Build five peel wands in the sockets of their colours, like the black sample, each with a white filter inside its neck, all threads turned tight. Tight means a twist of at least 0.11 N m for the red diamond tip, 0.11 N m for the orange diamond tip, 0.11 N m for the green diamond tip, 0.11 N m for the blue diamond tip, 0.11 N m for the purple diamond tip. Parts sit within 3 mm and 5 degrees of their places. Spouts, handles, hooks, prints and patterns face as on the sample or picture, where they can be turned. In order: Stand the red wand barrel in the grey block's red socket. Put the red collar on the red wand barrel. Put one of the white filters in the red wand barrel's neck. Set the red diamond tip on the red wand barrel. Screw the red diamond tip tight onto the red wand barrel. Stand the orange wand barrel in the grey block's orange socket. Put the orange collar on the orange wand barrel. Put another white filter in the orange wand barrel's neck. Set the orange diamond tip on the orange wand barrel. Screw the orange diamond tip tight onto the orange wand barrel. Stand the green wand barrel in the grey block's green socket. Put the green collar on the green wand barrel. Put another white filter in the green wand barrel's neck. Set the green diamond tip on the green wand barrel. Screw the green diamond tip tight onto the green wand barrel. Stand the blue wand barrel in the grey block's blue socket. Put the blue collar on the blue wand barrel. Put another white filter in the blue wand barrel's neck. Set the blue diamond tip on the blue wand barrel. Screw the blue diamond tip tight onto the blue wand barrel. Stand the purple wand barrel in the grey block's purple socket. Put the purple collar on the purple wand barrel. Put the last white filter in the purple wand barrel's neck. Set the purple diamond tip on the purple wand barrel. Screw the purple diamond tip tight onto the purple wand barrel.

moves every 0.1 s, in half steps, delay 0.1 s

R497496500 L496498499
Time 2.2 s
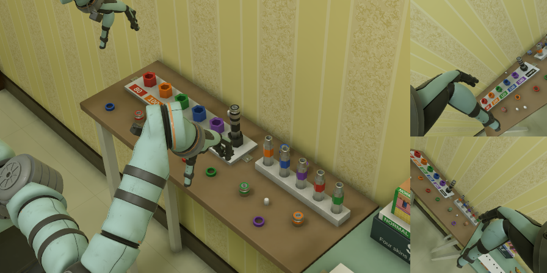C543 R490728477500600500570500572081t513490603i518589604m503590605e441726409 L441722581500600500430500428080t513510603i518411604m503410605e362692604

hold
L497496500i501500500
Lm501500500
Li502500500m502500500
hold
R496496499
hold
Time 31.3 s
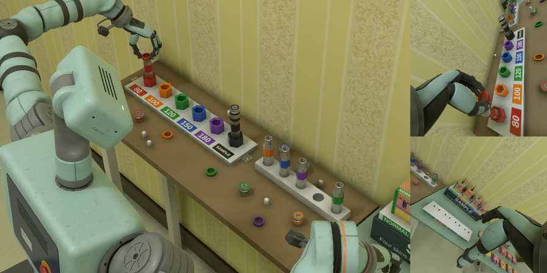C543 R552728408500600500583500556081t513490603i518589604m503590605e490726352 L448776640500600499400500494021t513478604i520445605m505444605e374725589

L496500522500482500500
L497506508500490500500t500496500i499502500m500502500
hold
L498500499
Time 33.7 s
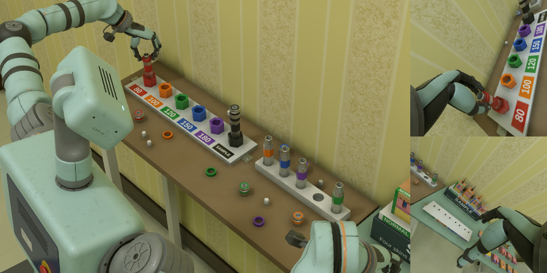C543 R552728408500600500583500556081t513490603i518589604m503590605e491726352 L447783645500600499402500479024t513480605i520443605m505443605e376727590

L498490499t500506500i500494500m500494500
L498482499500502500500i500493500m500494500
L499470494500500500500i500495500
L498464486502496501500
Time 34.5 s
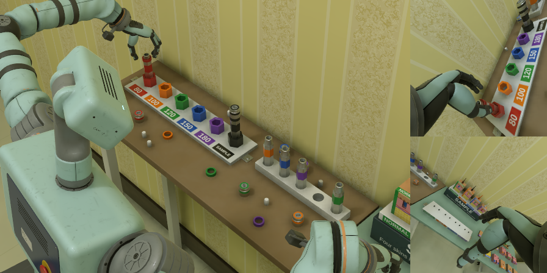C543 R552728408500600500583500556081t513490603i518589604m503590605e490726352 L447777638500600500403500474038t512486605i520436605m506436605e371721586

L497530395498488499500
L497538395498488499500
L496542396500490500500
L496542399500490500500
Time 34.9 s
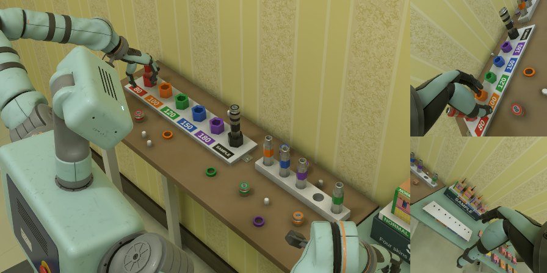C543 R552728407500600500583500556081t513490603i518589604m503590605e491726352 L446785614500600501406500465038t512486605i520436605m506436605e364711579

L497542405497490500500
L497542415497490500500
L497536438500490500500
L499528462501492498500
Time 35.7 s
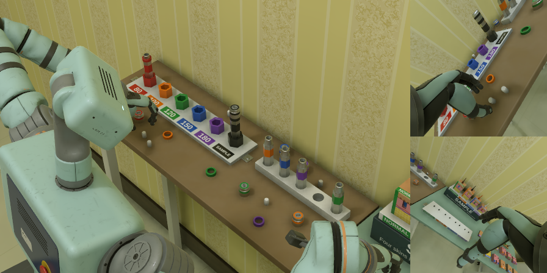C543 R552728408500600500583500556081t513490603i518589604m503590605e491726352 L446799590500600500411500455038t512486605i520436605m506436605e365711579

hold
hold
L498508499t500495500i500503500m500503500
L498520499t500490500i500508500m500508500
L499524502t500487500i500512500m500512500
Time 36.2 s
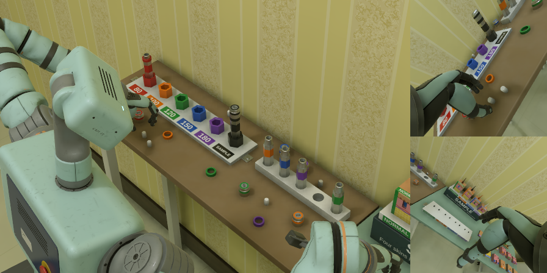C543 R552728407500600500583500556081t513490603i518589604m503590605e491726352 L446800590500600500411500455037t512485605i520436605m506436605e365712580

L499524502t500488500i500512500m500512500
L497518500t501497499i500502499m500502499
L497512498t501493498i500503499m500503499
Lt500499500i500501500m500501500
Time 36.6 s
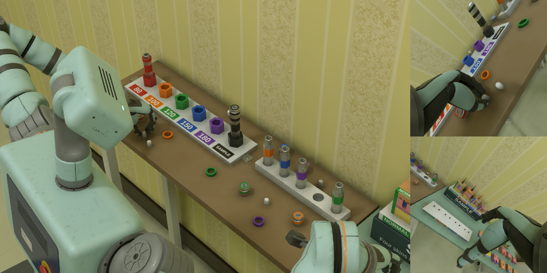C543 R552728408500600500583500556081t513490603i518589604m503590605e491726352 L446805591500600500411500455012t513473605i520448605m506448605e366716582

Lt500497500i500503500m500503500
Lt500496499i500504499m500503499
Lt500500501i500501500m500502500
Lt500499500m499500500
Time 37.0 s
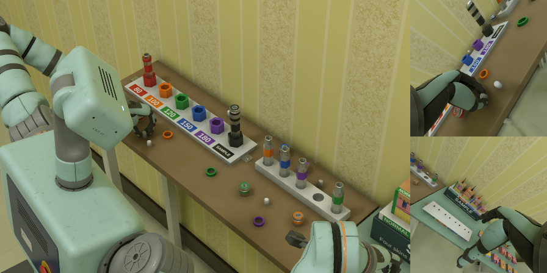C543 R552728407500600500583500556081t513490603i518589604m503590605e491726352 L446806590500600500411500455008t513470604i520449605m506450605e366717582

Lt500497499i499501500m500501500
hold
Lt500496499i500503500m500502500
Li500503499
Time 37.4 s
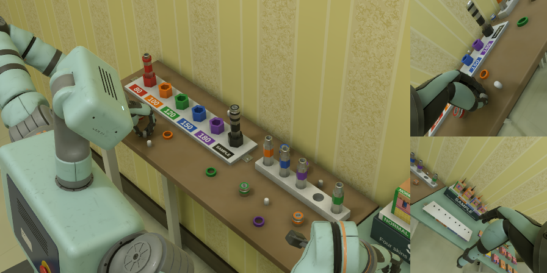C543 R552728408500600500583500556081t513490603i518589604m503590605e491726352 L446806591500600500411500455007t513469604i520449605m505450605e366717582

L500492500
L499484502
L498474513t501497499
L498468529
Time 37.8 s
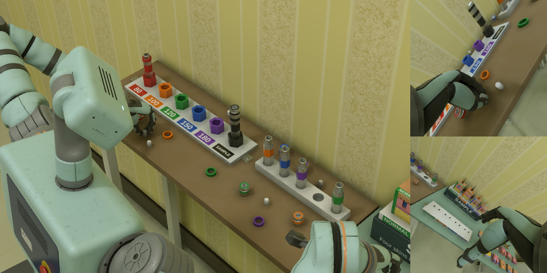C543 R552728408500600500583500556081t513490603i518589604m503590605e491726352 L446804591500600500411500455006t512469604i520450605m505451605e366716582

L500458550
L500450570
L500446583
L499444587
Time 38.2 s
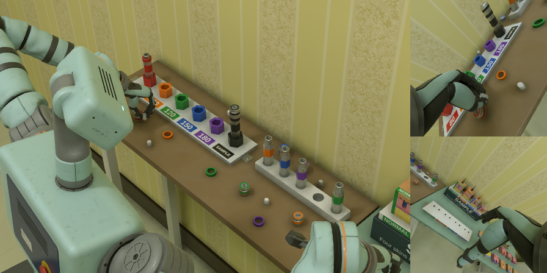C543 R552728407500600500583500556081t513490603i518589604m503590605e491726352 L446796601500600500411500455006t513469604i520450605m505451605e365711579

L499444590500500500500
L499444590
L501446588m500502499
L499448587
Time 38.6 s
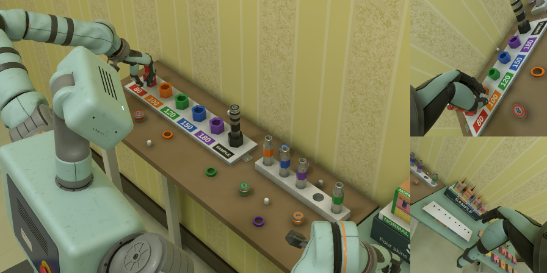C543 R552728408500600500583500556081t513490603i518589604m503590605e491726352 L446786619500600500411500455006t513469604i520450605m505451605e366712580

L500454583
L499460574
L499474557
L498486539
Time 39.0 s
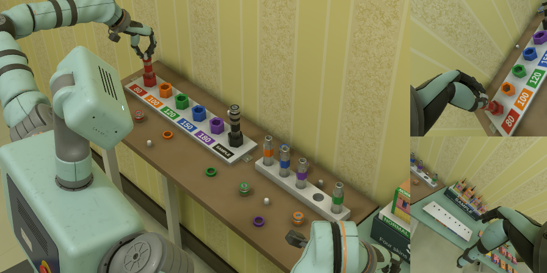C543 R552728408500600500583500556081t513490603i518589604m503590605e491726352 L447775640500600500411500455006t513469604i520450605m505452605e369719585

L499498522t500496499
L500504507
L499504502t500497500
L498500499m500501500
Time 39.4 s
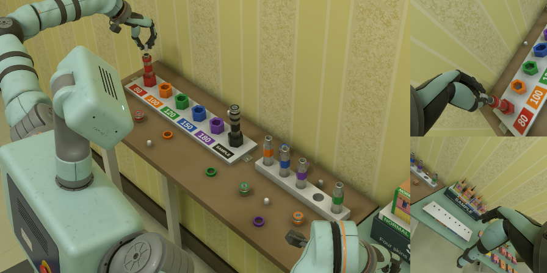C543 R552728408500600500583500556081t513490603i518589604m503590605e490726352 L447774646500600500411500455006t513469604i520450605m505452605e372723587

hold
Lt500497499i500502500
Lt500499499i500501500m500500499
L495504496
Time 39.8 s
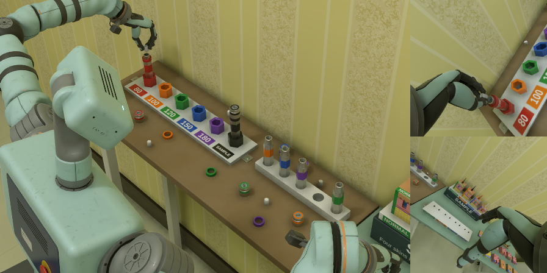C543 R552728408500600500583500556081t513490603i518589604m503590605e491726352 L447774646500600500411500455006t513469605i520450605m505452605e372723588

L494510495
L495512496t500499500
L497512498t501497499m500501500
L498510499t501496499
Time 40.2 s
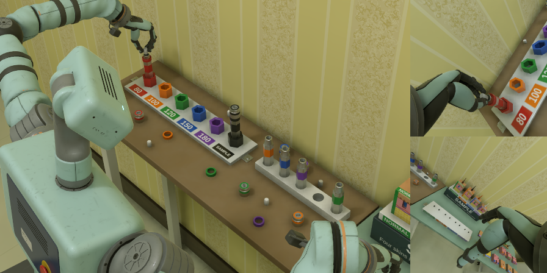C543 R552728408500600500583500556081t513490603i518589604m503590605e491726352 L446777645500600500411500455007t513470604i520450605m505451604e372723587

L498506499i499502500
hold
Lt500498499
hold
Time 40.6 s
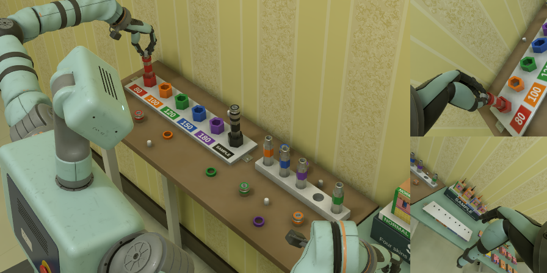C543 R552728408500600500583500556081t513490603i518589604m503590605e491726352 L446779645500600500411500455006t513469604i520450606m505451605e372724588

Lt500499500i500502499
hold
hold
L498498499500498500500t500499499i499500500m500499500
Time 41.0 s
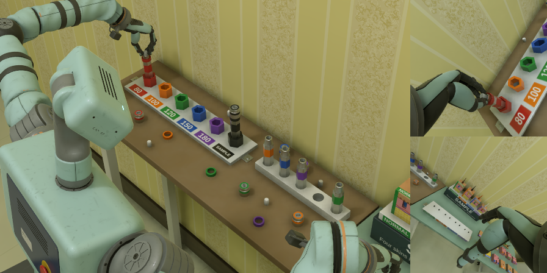C543 R552728408500600500583500556081t513490603i518589604m503590605e491726352 L446779645500600500411500455006t513470604i520450605m505452604e372724587

L498498499500496500500t500500499i500499500
Lt500501499i500498500m500498500
Lt500502500i500498500m500497500
Lt500503500i500497500m500497500
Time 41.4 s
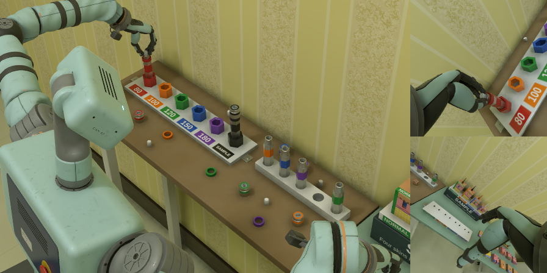C543 R552728408500600500583500556081t513490603i518589604m503590605e491726352 L446779645500600500412500453008t513471604i520449605m505451604e372724587

L498494499t500506500i500494500m500494500
L500490497500502500500t500512501i500489500m500489501
L498484496t500516501i500485500m500484501
L495480486500494500500t500517501i500485500m500484501
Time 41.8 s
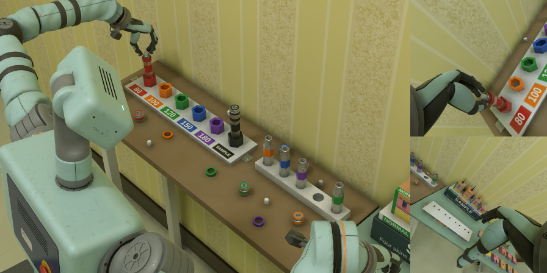C543 R552728408500600500583500556081t513490603i518589604m503590605e491726352 L446778645500600500411500454020t512476604i520443605m505444605e372723587

L495478471500484500500t500512500m500489500
L492484444500472500500
L489490419500464500500
L487500402500464500500m500499500e471444458
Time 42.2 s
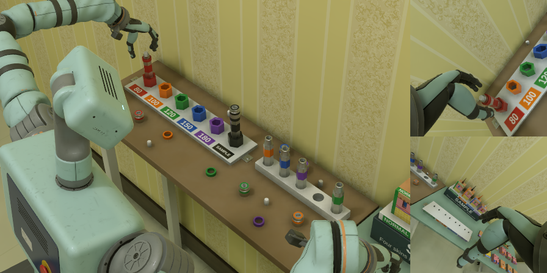C543 R552728408500600500583500556081t513490603i518589604m503590605e491726352 L445775639500600500418500443051t512492605i520428605m505429605e368717584

L486510396498462499500e476454462
L487526402498462499500
L487544415497462500500
L490560440497460500500
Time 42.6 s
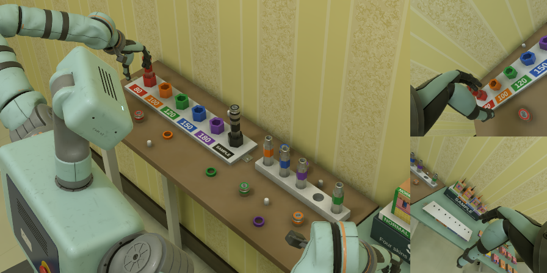C543 R552728407500600500583500556081t513490603i518589604m503590605e491726352 L442778617500600501437501423052t512493604i520428605m505428605e363706575

L495568464498462499500
L498560483498468499500
L498544496500474500500
L497530498500482500500
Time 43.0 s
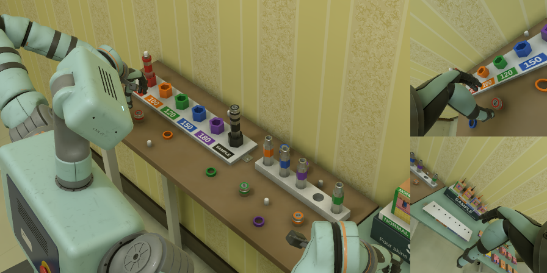C543 R552728408500600500583500556081t513490603i518589604m503590605e491726352 L441792608500600500460500408052t512493604i520428605m505428605e366713581

L498518496500490500500
hold
L498500499
hold
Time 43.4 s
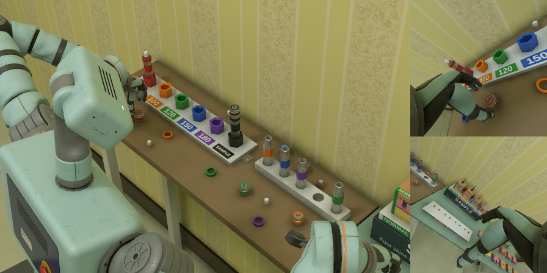C543 R552728408500600500583500556081t513490603i518589604m503590605e491726352 L441796608500600500468500405052t512493604i520428605m505428605e367718584

hold
L499512502t500497500i500503500m500503500
L499526502t500491500i500508500m500508500
L497532500t500488500i500512500m500512500
L497532500t500488500i500512500m500512500
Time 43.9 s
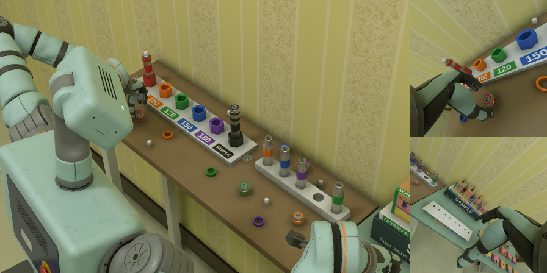C543 R552728407500600500583500556081t513490603i518589604m503590605e491726352 L441800608500600500468500405047t513491604i520431605m505431605e368720585

L497524500t500489500i500512500m500512500
L498516499t500490500i500506500m500505500
Lt500497500i500506500m500506500
L498500499t501499499i500502499m500501499
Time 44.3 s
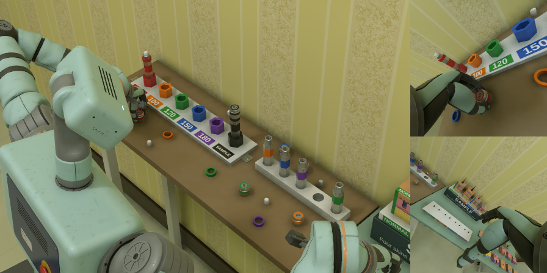C543 R552728408500600500583500556081t513490603i518589604m503590605e491726352 L441806608500600500468500405022t512478605i520444606m505444606e369724586

Lt501495498i499505498m500504498
Lt502491497i499505498m500504498
Lm500503499
Lt501491498m500504499
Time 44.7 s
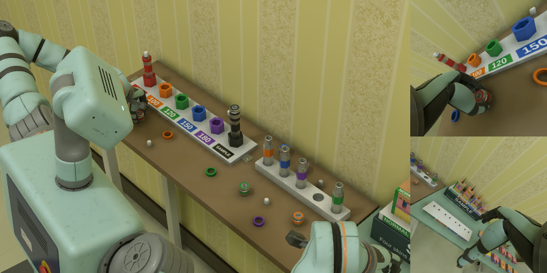C543 R552728408500600500583500556081t513490603i518589604m503590605e491726352 L441806608500600500468500405021t512479604i520445605m505446605e369724586

hold
Li499505499
Lm500503499
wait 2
L498492499
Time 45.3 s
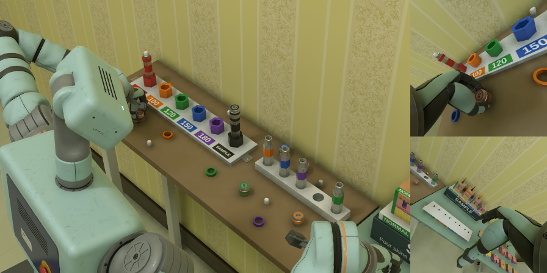C543 R552728408500600500583500556081t513490603i518589604m503590605e491726352 L441806608500600500468500405020t513478604i520445605m505446605e369724586

L497482500
L499468504501506498500
L501454508501512498500
L503438525500518500500
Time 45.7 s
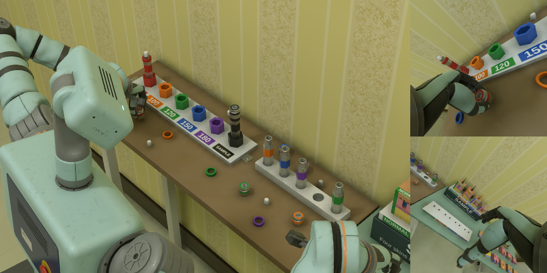C543 R552728408500600500583500556081t513490603i518589604m503590605e491726352 L441801609500600500465500406020t513478604i520445605m505446605e368721585

L505428546500522500500
L508424566500524500500
L509428577500524500500
L511432581500524500500
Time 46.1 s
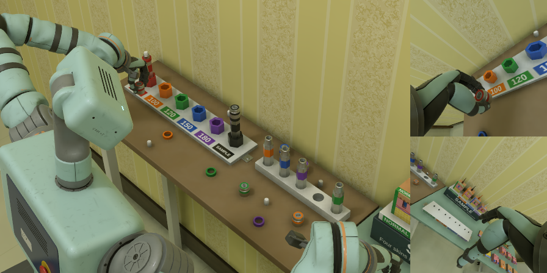C543 R552728407500600500583500556081t513490603i518589604m503590605e491726352 L443788618500600500452500412020t513478604i520445605m505446605e366713581

L510436583500526500500
L508442579501526498500
L507452570501524498500
L507468553503522500500
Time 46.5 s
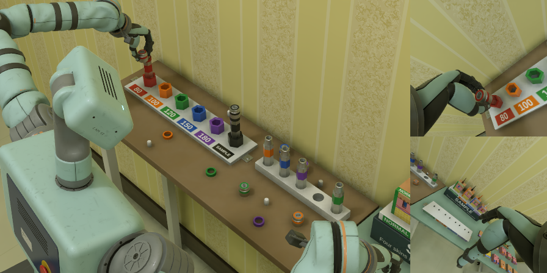C543 R552728408500600500583500556081t513490603i518589604m503590605e491726352 L446774638500600499435500424020t513478604i520445605m505446605e367715583

L505484536502518501500
L501498518502510501500
L500506507501506498500
hold
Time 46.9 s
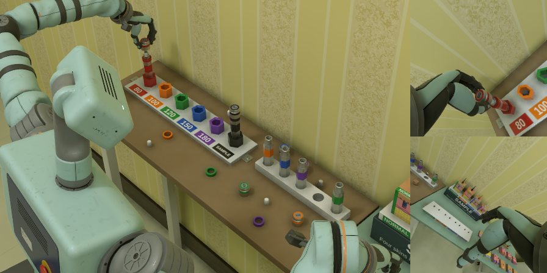C543 R552728408500600500583500556081t513490603i518589604m503590605e491726352 L447772646500600500427500432020t513478604i520445605m505446605e371720586

hold
L498496499502500501500
L498498499
hold
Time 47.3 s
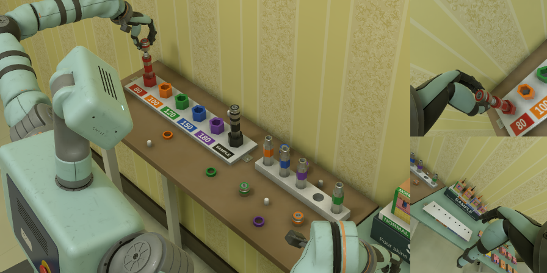C543 R552728408500600500583500556081t513490603i518589604m503590605e490726352 L447772646500600500426500432020t513478604i520445605m505446605e371721586

hold
L497504498500504500500
L497510498500510500500
L498514499
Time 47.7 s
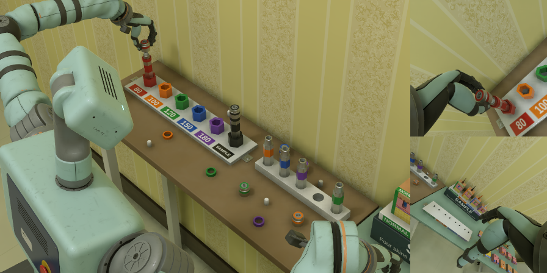C543 R552728408500600500583500556081t513490603i518589604m503590605e490726352 L447773646500600500425500434020t513478604i520445605m505446605e371721586

L500514497
L500512497
L500512497
L498510499
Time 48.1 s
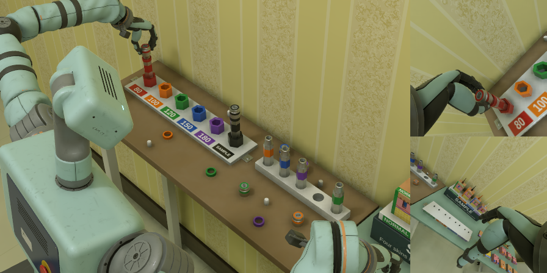C543 R552728408500600500583500556081t513490603i518589604m503590605e490726352 L447777646500600500424500436020t513478604i520445605m505446605e371722587

L497504498
L497500498
hold
hold
L498498499500514500500t499490498i500506499
